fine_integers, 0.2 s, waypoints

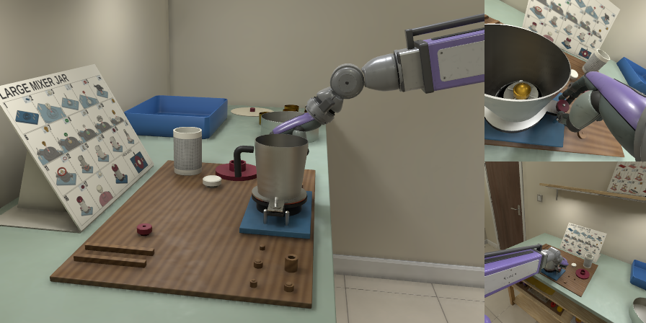R 651 -71 77, 6 18 -98, 93 -37 -1, 19, tips 11 30 121, 24 64 123, 6 65 123, -8 28 65, -17 31 57. Base. Camera 707 933 406, 3 -95 -30, -100 -4 2
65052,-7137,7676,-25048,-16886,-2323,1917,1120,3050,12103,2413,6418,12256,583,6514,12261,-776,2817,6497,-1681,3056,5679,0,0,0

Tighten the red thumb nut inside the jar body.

65063,-7191,7708,-24891,-17097,-2296,1772,1020,3050,12103,2413,6518,12256,583,6614,12261,-784,2827,6647,-1637,3055,5736,-1,-3,-3
